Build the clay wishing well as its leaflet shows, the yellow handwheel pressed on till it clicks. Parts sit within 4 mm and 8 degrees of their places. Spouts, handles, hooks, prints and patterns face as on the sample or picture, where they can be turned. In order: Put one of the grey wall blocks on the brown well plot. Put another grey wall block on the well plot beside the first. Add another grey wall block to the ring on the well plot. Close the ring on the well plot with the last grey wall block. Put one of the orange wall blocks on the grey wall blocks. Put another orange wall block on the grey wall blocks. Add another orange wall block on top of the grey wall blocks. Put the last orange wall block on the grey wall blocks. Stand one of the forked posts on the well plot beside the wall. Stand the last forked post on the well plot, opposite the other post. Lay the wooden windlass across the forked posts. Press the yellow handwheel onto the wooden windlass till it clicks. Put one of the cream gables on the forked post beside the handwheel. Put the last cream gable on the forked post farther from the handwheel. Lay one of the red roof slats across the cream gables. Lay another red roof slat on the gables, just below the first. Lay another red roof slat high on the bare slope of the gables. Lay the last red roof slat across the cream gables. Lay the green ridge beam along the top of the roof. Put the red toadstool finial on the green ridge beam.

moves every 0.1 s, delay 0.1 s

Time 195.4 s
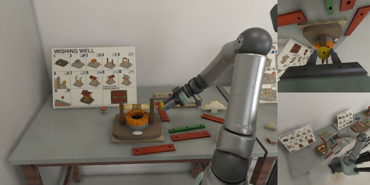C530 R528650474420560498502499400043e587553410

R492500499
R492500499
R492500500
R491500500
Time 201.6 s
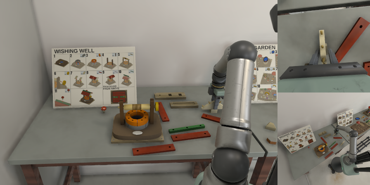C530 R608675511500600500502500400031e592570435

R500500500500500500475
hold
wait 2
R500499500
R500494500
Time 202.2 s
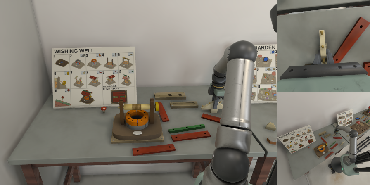C530 R608675511500600500502500400015e592570435

R500488500
R500486500
R500487500e502496494
R500491500
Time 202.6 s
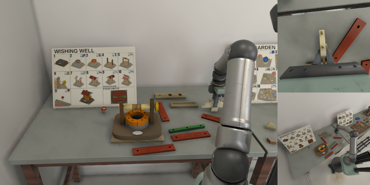C530 R608671511500600500502500400015e592568433

hold
hold
hold
R496498498500498500500
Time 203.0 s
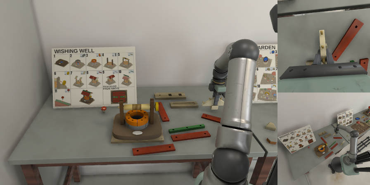C530 R608669511500600500502500400015e592568432

R491496495500495500500
R484491490500491500500
R477487485500488500500
R471485482500484500500
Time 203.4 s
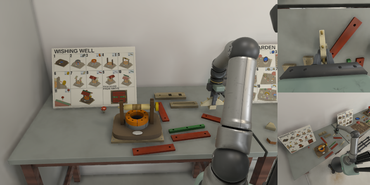C530 R603666508500600500512500401015e591565430

R468484480500482500500
R467483479499482500500
R467483479499482500500
R467483480499482500500
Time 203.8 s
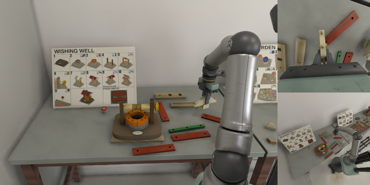C530 R588659499500600500539500408015e585558420

R467483480500482501500
R467483480500482501500
R467483479499482500500
R467483480499482500500
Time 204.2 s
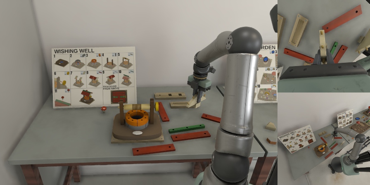C530 R573651490500600500563500422015e580552410

R467483480500482500500
R466483482500482500500
R465483483499482500500
R465483486499482500500
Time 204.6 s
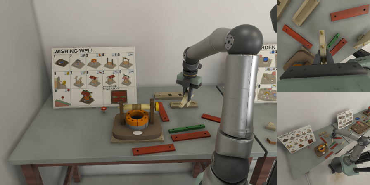C530 R558644482500600500582500443015e575549401

R465483488500482501500
R463484490500482501500e497498495
R463484491500482500500
R463484493500482500500
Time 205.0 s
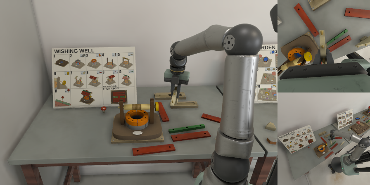C530 R542636477500600500595500468015e572547397

R461483494499482500500
R465485495499483500500
R470488496500485501500
R479491497500490501500
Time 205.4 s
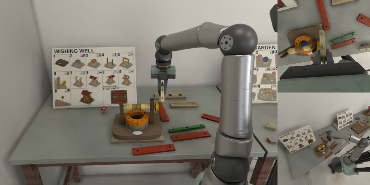C530 R526629474500600499600500495015e569548399

R487494498500494500500
hold
R499499500
hold
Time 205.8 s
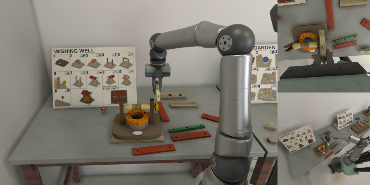C530 R521627474500600499600500503015e568548400

hold
R496501500
R491503499500501500500
R488504499
R488505500500501500500
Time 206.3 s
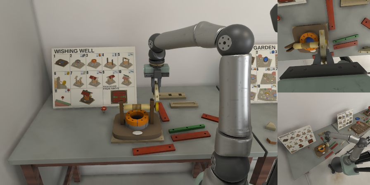C530 R519628474500600499600500502015e568548401

R492506500
R498506500
R501506500
R501507500
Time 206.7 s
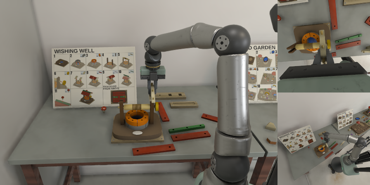C530 R516630474500600499600500501015e567549403

R500509500
R500510500
R500509500
R500507499
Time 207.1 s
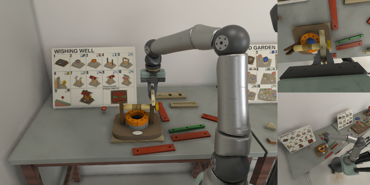C530 R516634474500600499600500501015e567550404

R500504500
R500501500
hold
hold
R500500500
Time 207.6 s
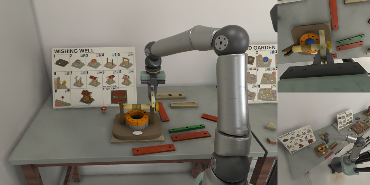C530 R516636474500600499600500501015e567550405

hold
hold
hold
R500500500500500500511
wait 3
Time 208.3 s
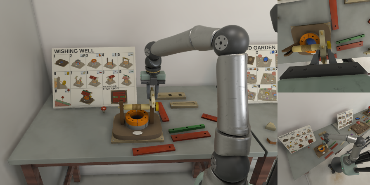C530 R516636474500600499600500501026e567550405

R500498500
R500493500
R500485500
R500475500
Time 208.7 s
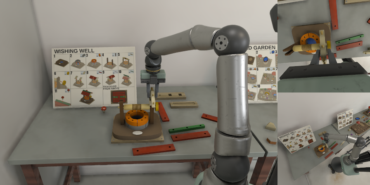C530 R516634474500600499600500501026e567550404

R500469499500501500500
R501470495500502500500
R502478487500504500500
R505492475500508500500
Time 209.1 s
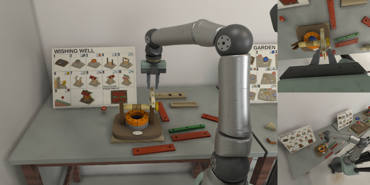C530 R516621472500600499600500499026e567548400

R509503466500513500505
R517509461500516500500
R526512463500517500500
R535515471500518500500
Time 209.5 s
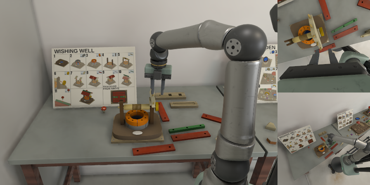C530 R522623457500600500598500478031e567545384

R541517478499518499500
R545518483499517499500
R547519486500517500500e496502473
R548519487500517500500e494503477
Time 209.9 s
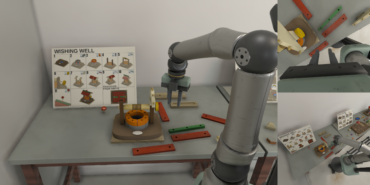C530 R540631447500600500588500453031e567545366

R548518487500517500500
R548518488500517499500
R548518490500517499500
R549518495500517499500
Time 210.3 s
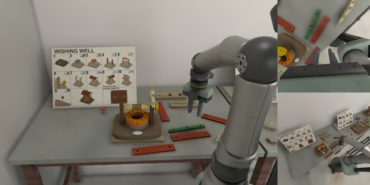C530 R562639441499600500572500431031e565546358

R550518500500517500500
R549518504500517500500
R549517508500517499500
R549516511500517499500
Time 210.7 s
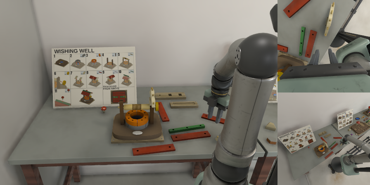C530 R584647441499600500552501414031e566545362

R546515513500516499500
R540513512500514499500
R531511510500511500500
R521507507500507500500
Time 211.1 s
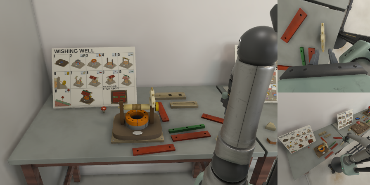C530 R603654445499600500530500405031e572544375

R512504504500504499500
hold
R501500501
hold
hold
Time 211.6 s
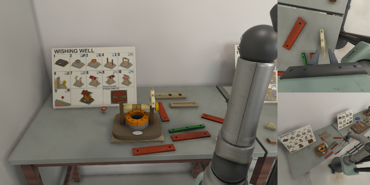C530 R607655447500600500525500403031e575545380

R499504500
R499510501
R499517502
R499522502500501500500
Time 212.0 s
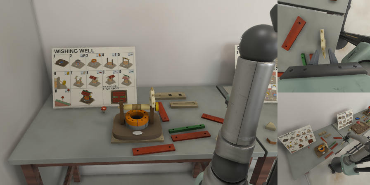C530 R607658447500600500525500403031e576545381

R499524500
R499524500
R500523500
R500521500
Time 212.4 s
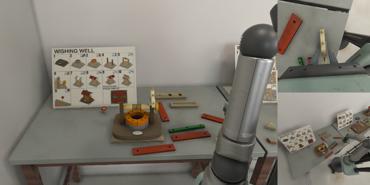C530 R607669447500600500524500403031e579546389

R500515500
R500509500
R500504500
hold
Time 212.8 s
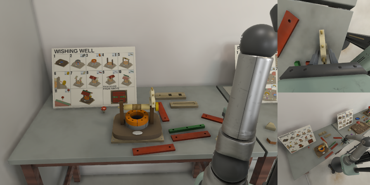C530 R607675447500600500524500403031e582547394

R500500500
R500500500500500500475
hold
hold
hold
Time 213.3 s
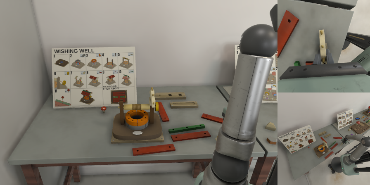C530 R607675447500600500524500403015e582547394

R500497500
R500491499
R500487500
R500485500
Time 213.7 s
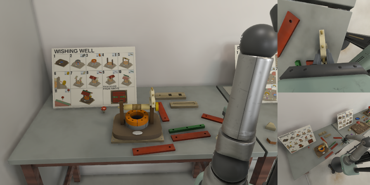C530 R607672447500600500524500403015e581547393

R500488500
hold
hold
hold
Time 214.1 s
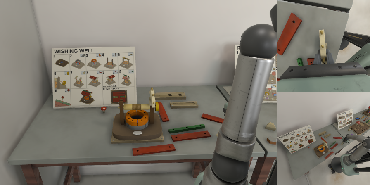C530 R607669447500600500524500403015e580546389

R497495499500499500500
R492488498500497500500
R484479496500495500500
R478470495500494500500
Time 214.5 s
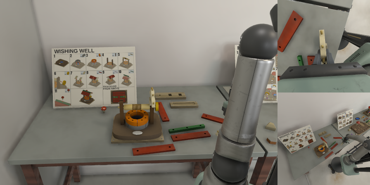C530 R604665447500600500528500404015e578545387

R473462493500493500500
R470458492500492500500e478499460
R468457492500491501500e478502462
R468457492500491501500
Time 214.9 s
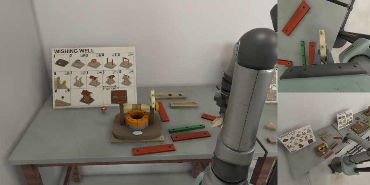C530 R592648444500600500538500408015e569544371

R468457493500491500500
R468457492499491500500
R468457492499491501500
R467458493500490501500
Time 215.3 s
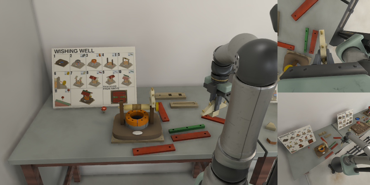C530 R577629440500600500551500414015e563546355

R463461495500489500500
R459466497500489500500
R455474501500487501500e500500500
R451482504500486501500
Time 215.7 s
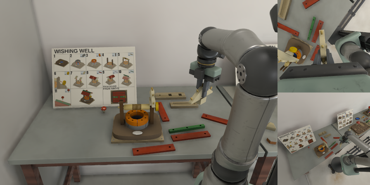C530 R560612439500600501565501424015e562548348

R447491508500486500500
R447497509500485500500
R447500510500485501500
R447500511500485501500
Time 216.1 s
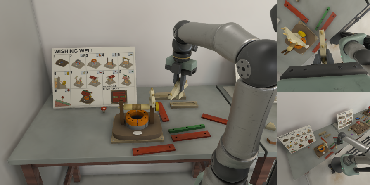C530 R537609442500600500580500441015e564547354

R446500511500485501500
R446500511500486501500
R447501511500485500500
R448503513500485500500
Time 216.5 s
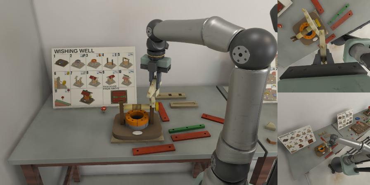C530 R513608447500600500592500460015e566544371

R450508518500485501500
R455514523501484501500e491512560
R464522530501485501500
R473528535500487501500
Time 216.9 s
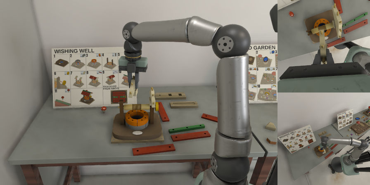C530 R492613456500600500599500483015e564548397

R482530534500489500500
R489527530501491500500
R494519522501494500500
R497512514501496500500
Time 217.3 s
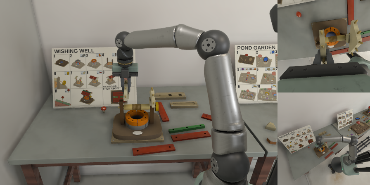C530 R485625470500600500600500499015e558556416

R500506506
R501501502
hold
hold
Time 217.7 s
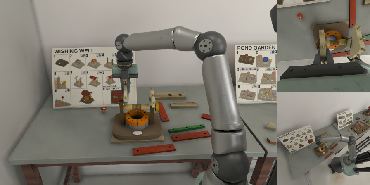C530 R484627472500600501600500502015e557557419

R496501500499500500500
R491502500
R487503501499500499500
R486504500
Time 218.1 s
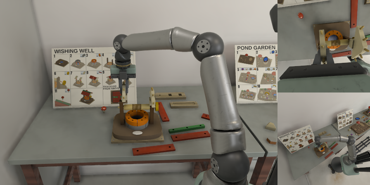C530 R482628472500600500600500502015e556559421

R491506500
R497506500
R500506500
R500508500
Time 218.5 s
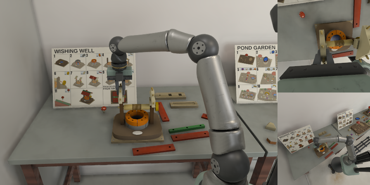C530 R478630473500600499600500502015e553561423

R500509500
R500510500e502503506
R500509500e502502505
R501507500
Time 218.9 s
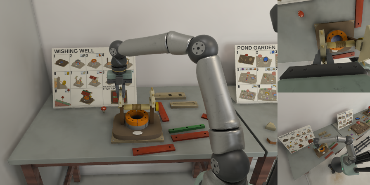C530 R478635473501600499600499502015e553561425

hold
R500501500
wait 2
R500501500499500500511
hold
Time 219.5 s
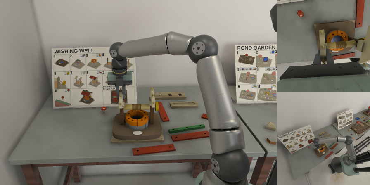C530 R478636472500600500600500502015e553562425

hold
hold
R500496500
R500491500
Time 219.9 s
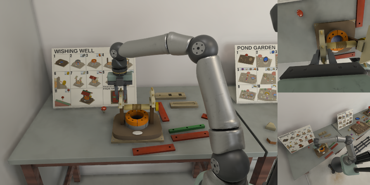C530 R478636472500600499600500502026e553562425

R500483500
R500473500
R500468499
R502470497500497500500
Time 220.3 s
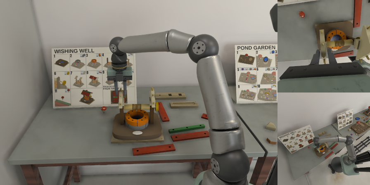C530 R478629473500600499600500502026e553561424

R505479492500492500500
R509489485500487500500
R512496481500484500500
R513499480500483500500e516490485
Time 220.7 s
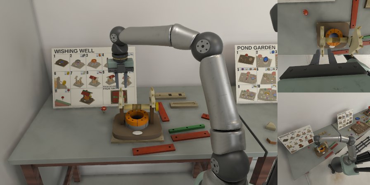C530 R481619469500600499599500513026e556557419

R513500479500482500500
R512500479500482500500
R512500479500482500528
R513500480500482500500
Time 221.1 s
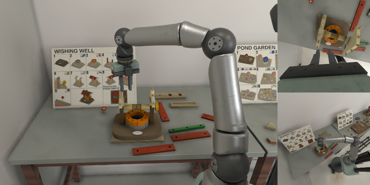C530 R486619459500600499592500540026e562553411

R513500480500482500500
R512502480500482500500
R513504481500482500500
R513506482499483500500
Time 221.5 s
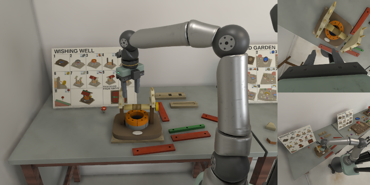C530 R491619450500600500577500564054e566548400

R513510483499483500500
R513513485500482500500
R514518486500482500500
R515524488500483500500
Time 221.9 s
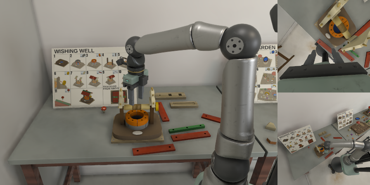C530 R497623443500600499557501582054e566546388

R515531491500483500500
R515539492500482500500
R516544494500482500500
R516544495500482500500
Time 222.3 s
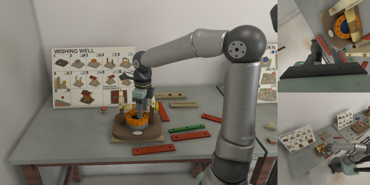C530 R504637438500600499532501595054e565545381

R516544494500482500500e506501518
R516544494500483500500e508503524
R515541495501484501500e508504527
R512535495501485501500
